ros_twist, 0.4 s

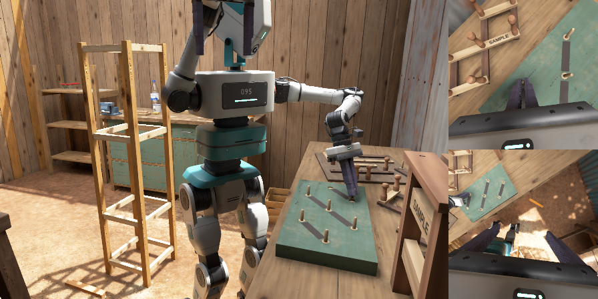R 406 -242 543, 0 0 -100, 0 -100 0, 128. L 482 230 77, 38 0 -92, 1 -100 0, 9. Base. Camera 1126 -659 515, -83 48 -27, 50 87 -1

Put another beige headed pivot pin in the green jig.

right_twist: {linear: {x: 0.000, y: 0.000, z: 0.000}, angular: {x: 0.00, y: 0.00, z: 0.00}}
right_gripper: {position: 0.128}
left_twist: {linear: {x: 0.006, y: 0.000, z: -0.022}, angular: {x: 0.01, y: -0.06, z: 0.00}}
left_gripper: {position: 0.000}
cmd_vel: {linear: {x: 0.000, y: 0.000}, angular: {z: 0.000}}
